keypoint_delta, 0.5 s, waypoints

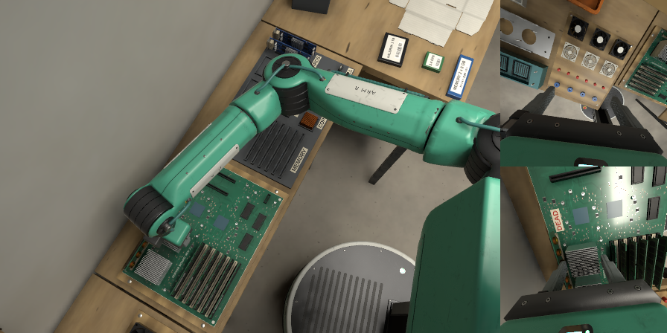R -182 928 182, 0 100 0, 88 0 -48, 66. L -172 757 -197, 0 100 0, 27 0 96, 110. Base. Camera 981, 0 94 35, 100 0 0

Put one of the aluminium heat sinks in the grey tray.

R500510501535501481465501519 L500500500500500500500500500 B500500500
